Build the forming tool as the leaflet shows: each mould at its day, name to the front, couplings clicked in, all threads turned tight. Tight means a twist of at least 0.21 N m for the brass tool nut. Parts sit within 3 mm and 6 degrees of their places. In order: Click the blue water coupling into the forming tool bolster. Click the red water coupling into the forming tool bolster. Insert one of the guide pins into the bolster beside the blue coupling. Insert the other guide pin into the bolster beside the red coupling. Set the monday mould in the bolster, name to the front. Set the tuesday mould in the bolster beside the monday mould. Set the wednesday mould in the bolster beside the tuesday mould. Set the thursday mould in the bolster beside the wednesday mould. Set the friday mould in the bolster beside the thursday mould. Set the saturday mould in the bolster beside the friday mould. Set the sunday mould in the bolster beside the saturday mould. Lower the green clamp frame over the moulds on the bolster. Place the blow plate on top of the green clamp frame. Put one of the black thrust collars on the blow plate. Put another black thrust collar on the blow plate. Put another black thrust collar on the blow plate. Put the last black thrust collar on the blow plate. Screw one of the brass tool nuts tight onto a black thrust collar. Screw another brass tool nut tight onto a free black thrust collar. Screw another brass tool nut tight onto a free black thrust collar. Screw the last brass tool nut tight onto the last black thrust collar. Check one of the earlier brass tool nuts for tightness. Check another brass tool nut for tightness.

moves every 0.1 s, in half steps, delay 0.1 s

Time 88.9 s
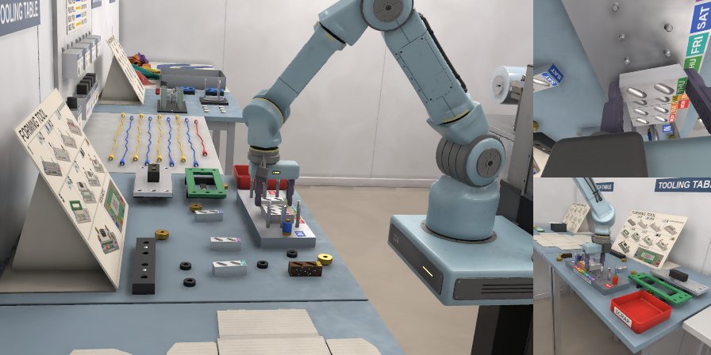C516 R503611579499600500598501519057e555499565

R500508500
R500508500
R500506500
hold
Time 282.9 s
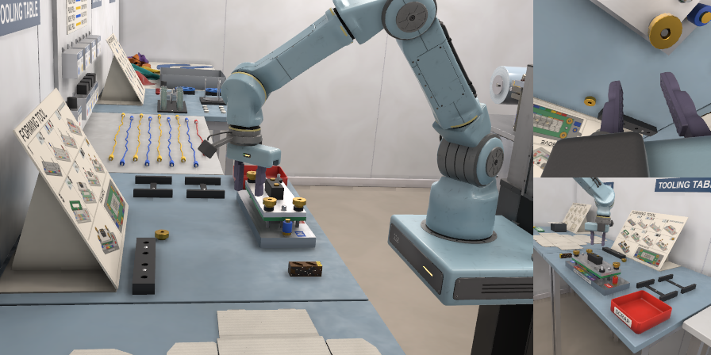C516 R491595553499600500587501451039e561501548

R425510478500404500500
R425510478500404500500
R427512476500404500500
R427516476500402500500
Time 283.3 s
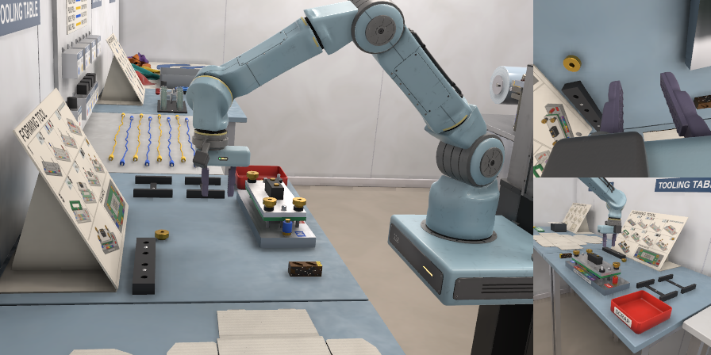C516 R473597547500600500595500531039e545512555

R428520477499404502500
R432530479499410502500
R440538481500420500500
R460542487500446500500
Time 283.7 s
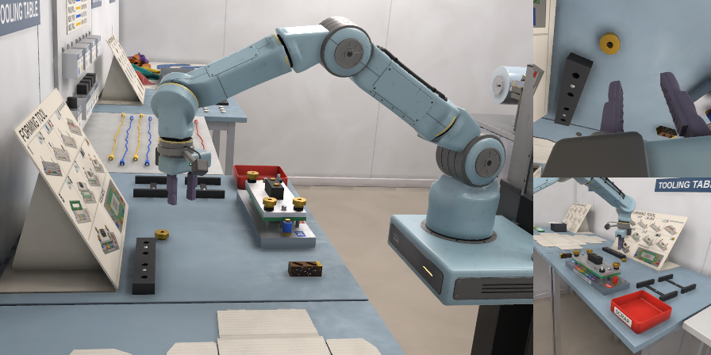C516 R458602543500600500553500585039e532528559

R480536494499474502500
R494518498499490502500
R498508499
hold
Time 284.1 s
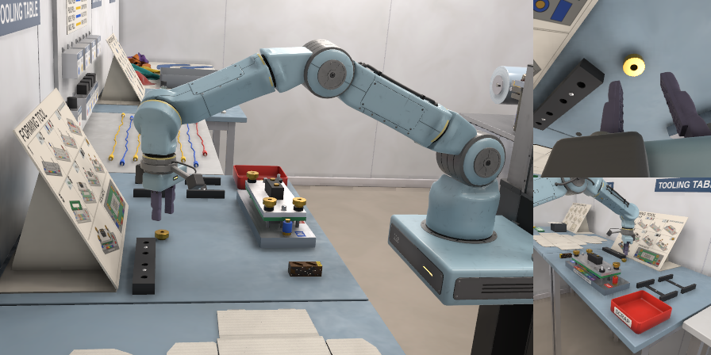C516 R454608541499600500536501593039e529532559

hold
R501510498
R502522497
R502530494
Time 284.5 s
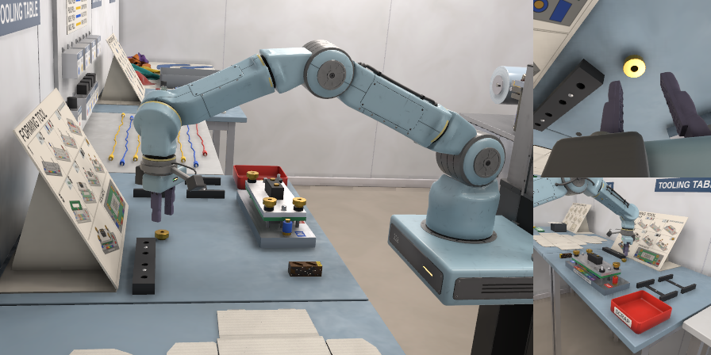C516 R454610541499600500536501593039e529533559

R501530496
R501528498
R502524501
R501516503
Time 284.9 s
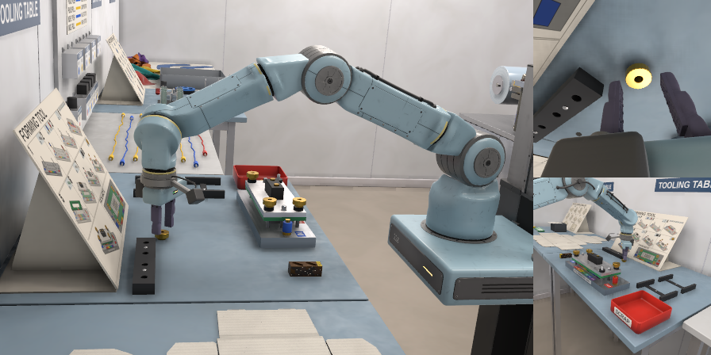C516 R454615540499600500536501593039e528535558

R501508506
hold
R500500500
hold
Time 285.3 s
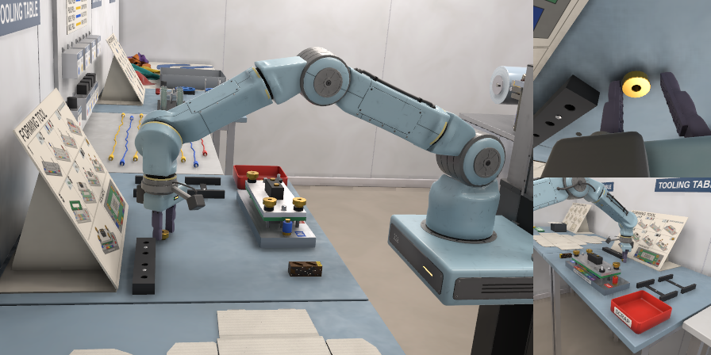C516 R454618541499600500536501593039e528536558

hold
R500500500500500500462
hold
hold
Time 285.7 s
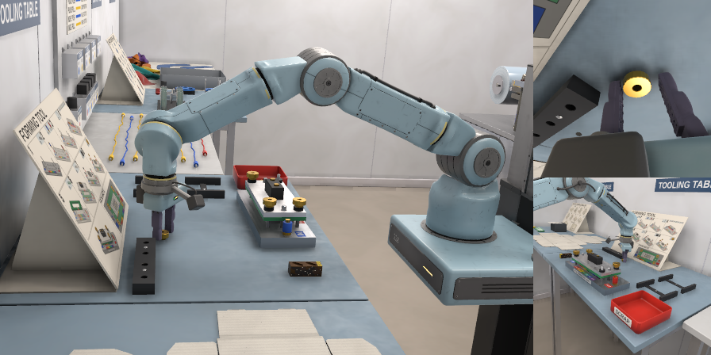C516 R454618541499600500536501593032e528536558

hold
hold
hold
R500496500
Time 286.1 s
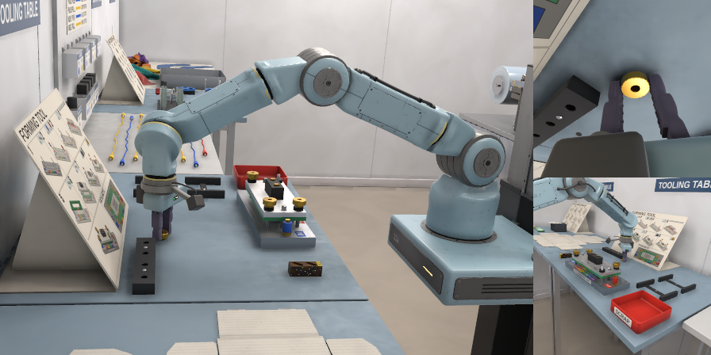C516 R454618541499600500536501593027e528536558

R502484501500498500500
R505468503500494500500
R516448516500480500500
R527434531500462500500
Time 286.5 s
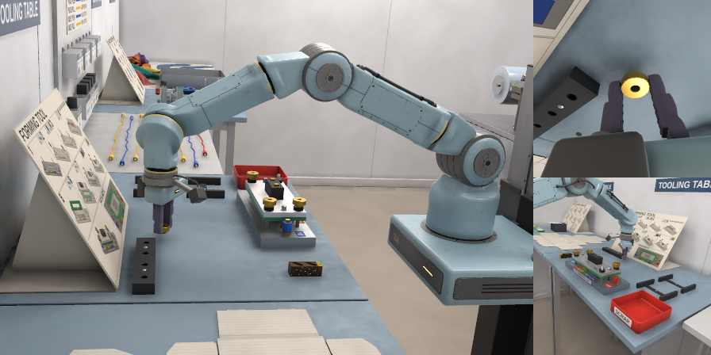C516 R456612542499600500530501595027e530531560

R545434551500438500500
R558448564501420498500
R564462569501412498500
R566472570500410500500
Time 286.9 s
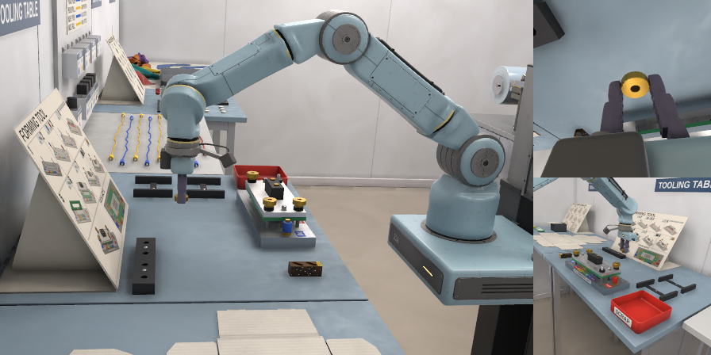C516 R467600555500600500476500597027e539513571

R566478573500406500500
R566484573500408500500
R565488572500408500500
R565490572500408500500
